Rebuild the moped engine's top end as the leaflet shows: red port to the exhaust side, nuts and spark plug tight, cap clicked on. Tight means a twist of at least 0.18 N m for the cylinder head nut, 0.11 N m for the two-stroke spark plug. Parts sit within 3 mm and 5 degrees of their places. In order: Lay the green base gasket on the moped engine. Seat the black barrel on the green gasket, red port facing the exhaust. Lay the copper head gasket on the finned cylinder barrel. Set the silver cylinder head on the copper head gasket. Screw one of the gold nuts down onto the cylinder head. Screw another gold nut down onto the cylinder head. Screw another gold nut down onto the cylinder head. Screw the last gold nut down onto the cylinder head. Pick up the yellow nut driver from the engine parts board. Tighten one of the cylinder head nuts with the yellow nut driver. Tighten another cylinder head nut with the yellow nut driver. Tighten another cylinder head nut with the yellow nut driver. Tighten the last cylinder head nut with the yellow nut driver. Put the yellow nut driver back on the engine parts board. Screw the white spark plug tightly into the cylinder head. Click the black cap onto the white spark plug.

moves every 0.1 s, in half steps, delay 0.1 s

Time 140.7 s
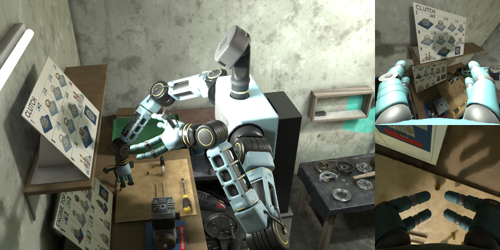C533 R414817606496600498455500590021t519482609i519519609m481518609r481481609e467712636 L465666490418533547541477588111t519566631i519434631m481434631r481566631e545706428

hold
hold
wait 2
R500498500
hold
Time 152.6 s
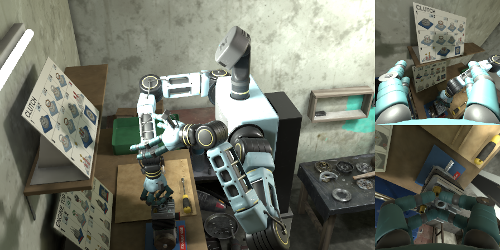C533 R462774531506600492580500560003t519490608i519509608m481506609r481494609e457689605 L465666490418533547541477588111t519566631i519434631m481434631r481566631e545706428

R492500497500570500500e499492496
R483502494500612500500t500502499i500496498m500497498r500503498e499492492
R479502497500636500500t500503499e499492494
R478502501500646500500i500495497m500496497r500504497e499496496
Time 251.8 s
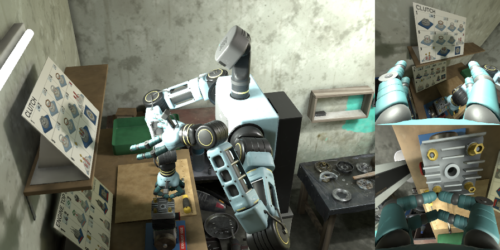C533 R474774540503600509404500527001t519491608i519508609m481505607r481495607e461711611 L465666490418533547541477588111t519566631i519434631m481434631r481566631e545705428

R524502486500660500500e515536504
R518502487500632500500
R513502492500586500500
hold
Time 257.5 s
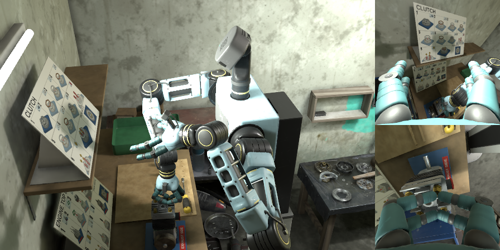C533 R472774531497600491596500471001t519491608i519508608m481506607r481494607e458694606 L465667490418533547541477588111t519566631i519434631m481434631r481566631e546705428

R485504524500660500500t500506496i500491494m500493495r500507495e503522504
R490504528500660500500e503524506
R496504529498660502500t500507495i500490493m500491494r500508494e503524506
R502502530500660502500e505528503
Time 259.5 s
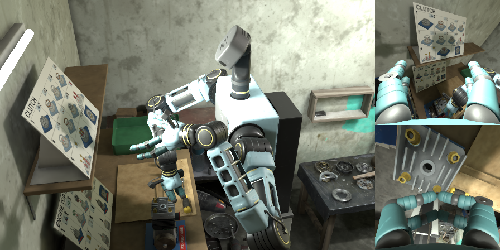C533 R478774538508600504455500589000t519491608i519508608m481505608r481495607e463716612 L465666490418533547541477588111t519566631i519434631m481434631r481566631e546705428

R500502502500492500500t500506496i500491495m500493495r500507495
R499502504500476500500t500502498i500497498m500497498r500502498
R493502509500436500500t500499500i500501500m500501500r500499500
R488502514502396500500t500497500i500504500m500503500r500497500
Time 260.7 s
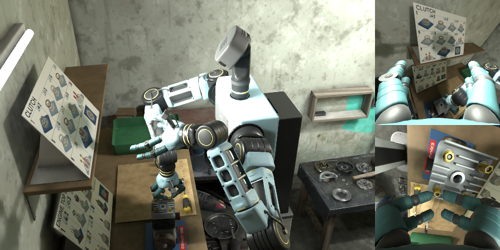C533 R470775540495600508415500447014t519485609i519515609m481514609r481486609e459704609 L465666490418533547541477588111t519566631i519434631m481434631r481566631e546705428

R487498482500348500500e493466491
R493498479500348500500e494468489
R499498478500348500500e496474488
R503500477500346500500e497476492
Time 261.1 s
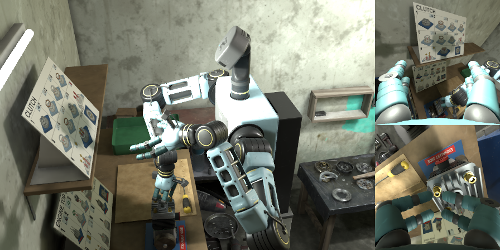C533 R468775537491600503474500404013t519485609i519514609m481514609r481486609e458700608 L465666490418533547541477588111t519566631i519434631m481434631r481566631e546705428

R509500478500346500500e497480494
R513500480500346500500e497480494
R518498483498346500500e497480496
R520498487498346500500
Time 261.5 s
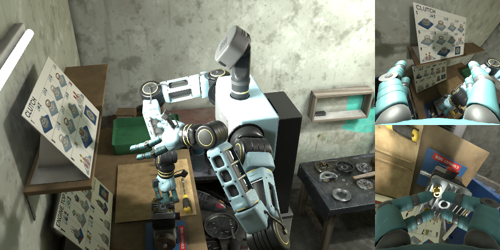C533 R469775533492600495556500417013t519485609i519514609m481514609r481486609e458696607 L465666490418533547541477588111t519566631i519434631m481434631r481566631e546705428

R525498492498348500500
R526500498500348500500
R527500502500346500500
R525500508500346500500e499484494
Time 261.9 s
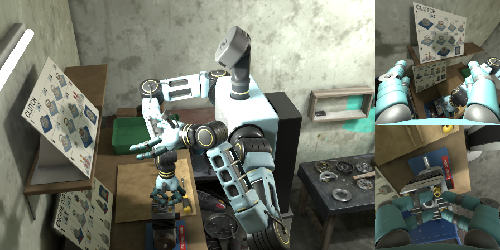C533 R473775531500600491600500499013t519485609i519514609m481514609r481486609e457694606 L465666490418533547541477588111t519566631i519434631m481434631r481566631e546705428

R524500513498346500500
R520500515498354500500
R516500514500394500500
hold
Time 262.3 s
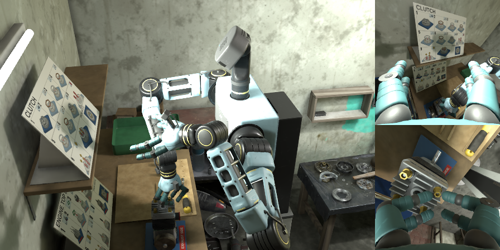C533 R476775532506600493574500567013t519485609i519514609m481514609r481486609e457692606 L465666490418533547541477588111t519566631i519434631m481434631r481566631e546705428

hold
R503498504500494500500
R500498502
hold
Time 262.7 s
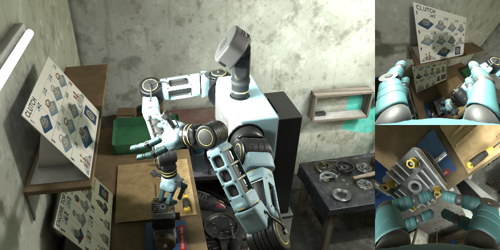C533 R477775533508600495554500584013t519485609i519514609m481514609r481486609e457692605 L465666490418533547541477588111t519566631i519434631m481434631r481566631e546705428

hold
Rt500505500i500495500m500495500r500504500
hold
Rt500505500m500495500r500505500
Rt500505500m500495500r500505500
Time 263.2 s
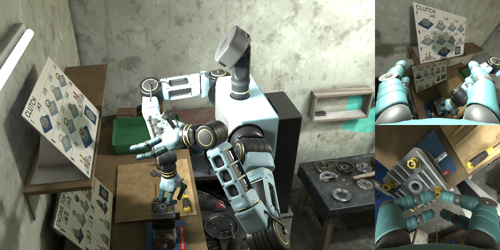C533 R477775533508600495554500584007t519489609i519511609m481511609r481488609e457692605 L465666490418533547541477588111t519566631i519434631m481434631r481566631e546705428

Rt500500499i500501500m500495500
Rt500499499r500504500
Rt500502499i500497499m500499499r500501499
Rt500504498i500495497m500497497r500503497
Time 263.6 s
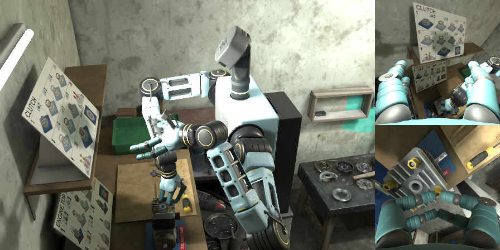C533 R477775533508600495554500584006t519490609i519512609m481506609r481493609e457692605 L465666490418533547541477588111t519566631i519434631m481434631r481566631e546705428

R500500500500526500500
R493500495500572500500
R486502490500616500500t500502499i500497499m500498498r500502499e500506502
R482502490498644500500e500506502
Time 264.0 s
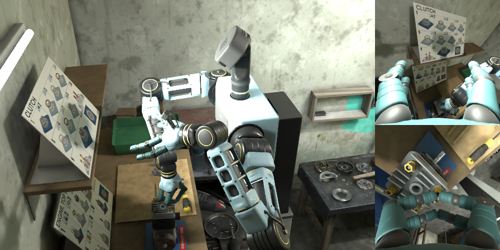C533 R476775532506600493577500564001t519492608i519509608m481506608r481493608e457692605 L465666490418533547541477588111t519566631i519434631m481434631r481566631e546705428

R479502493498654500500e500506502
R478502499498656500500
R476502503500658500500
R477502509500658500500
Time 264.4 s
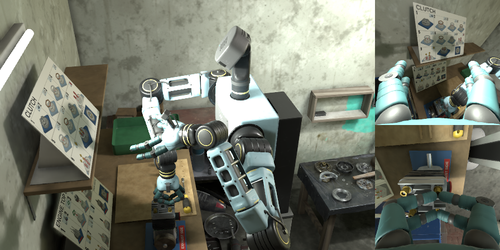C533 R473775531499600491600500495001t519492608i519509608m481506608r481493608e457693606 L465666490418533547541477588111t519566631i519434631m481434631r481566631e546705428

R480502515500658500500
R483502519498658500500e503520504
R487502522498658502500e503518504
R492502525500658502500e503518504
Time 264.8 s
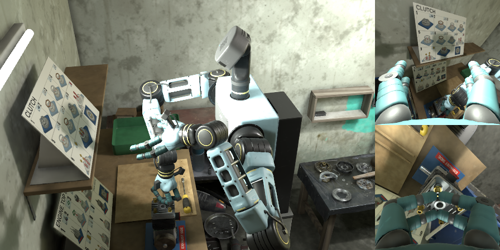C533 R469775533492600495550500414001t519492608i519509608m481506608r481493608e458697607 L465666490418533547541477588111t519566631i519434631m481434631r481566631e546705428

R498502527500658502500e503522506
R504502526500658500500e505528503
R508502525500658500500e505530505
R514502524500658500500e507532503
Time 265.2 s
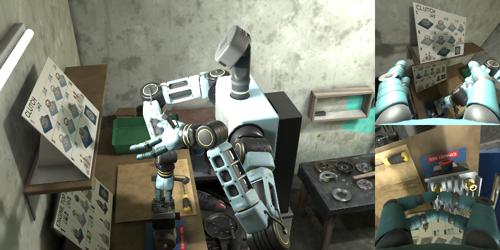C533 R468775537491600502476500403001t519492608i519509608m481506608r481493608e458699608 L465666490418533547541477588111t519566631i519434631m481434631r481566631e545706428

R517502522500658502500e507532505
R523502517500658502500e509536505
R524502513500658502500e509536507
R527502506500658500500e511538506
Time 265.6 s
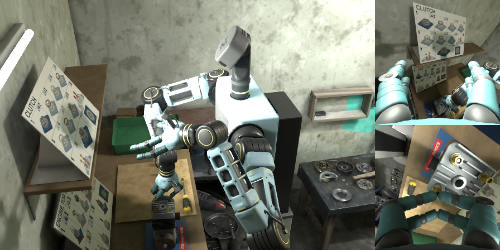C533 R471775540497600508406500466001t519492608i519509608m481506608r481493608e459706609 L465666490418533547541477588111t519566631i519434631m481434631r481566631e546705428

R527502502502658500500e511536504
R526502496502658500500
R525502490502658500500
R522502487500658500500t500503499i500496498m500497498r500503498
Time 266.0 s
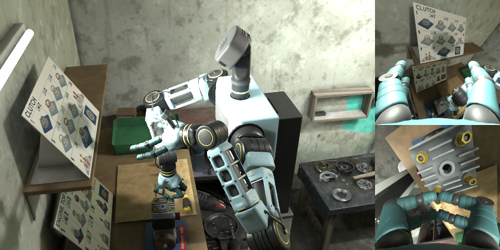C533 R475775540504600509409500541001t519492608i519509608m481506608r481493608e461710610 L465666490418533547541477588111t519566631i519434631m481434631r481566631e546705428

R516502488500632500500i500496497m500496497r500504497e513532506
R511502492500584500500t500504498i500495496m500495497
R506502497i500494496r500505497
R504502501500514498500t500505497i500493495m500494496r500505496
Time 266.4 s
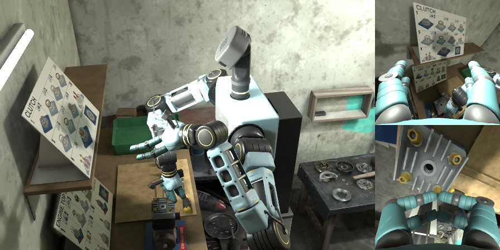C533 R478775538508600505454500589001t519492608i519509608m481505608r481493607e463715611 L465666490418533547541477588111t519566631i519434631m481434631r481566631e546705428

hold
Ri500492494m500494495r500507495
Rt500504498i500494496m500495497r500505497
R503502506500492500500t500501499i500498499m500498499r500502499
R501500508500476500500t500499500i500501500m500501500r500499500
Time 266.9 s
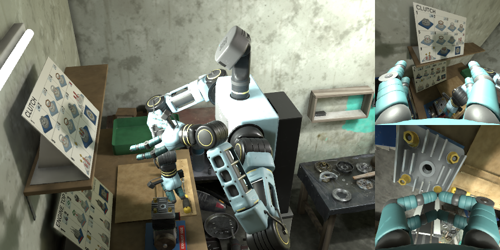C533 R478775538509600504457500590001t519492608i519509608m481505608r481494607e463716611 L465666490418533547541477588111t519566631i519434631m481434631r481566631e546705428

R496500513500436500500t500497500i500504500m500503500r500497500
R490500518500394500500t500494500i500506500m500505499r500495499
R484500516500362500500t500493501i500505501m500507500r500494500e487464492
R480500515500348500500t500496501i500502501m500506501r500495501e485458492
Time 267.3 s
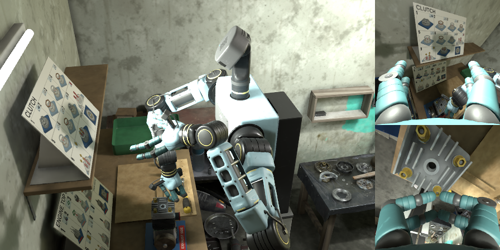C533 R477775539507600507426500568009t519488608i519513608m481509608r481490607e462713611 L465666490418533547541477588111t519566631i519434631m481434631r481566631e546705428

R477500509500344500500i500501501
R477500505500344500500r500498501
R478498499500344500500
R479498495500344500500m500501500e490464489
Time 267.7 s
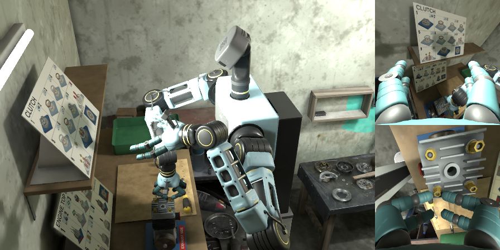C533 R473775541499600509401500488014t519485609i519514609m481514609r481486608e460707610 L465666490418533547541477588111t519566631i519434631m481434631r481566631e546705428

R480498489500344500500e491462491
R484500484500344500500e492464489
R489500481500344500500e495472491
R493498479500344500500e495472493
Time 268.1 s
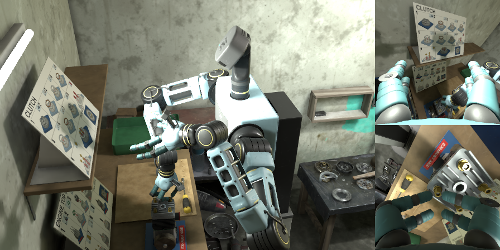C533 R469775539493600506437500422014t519485609i519514609m481514609r481486609e459702609 L465666490418533547541477588111t519566631i519434631m481434631r481566631e546705428

R499498478500342500500e495472495
R503498477500342500500e497474490
R509500478500344500500e497480494
R514500482500344500500e497480496
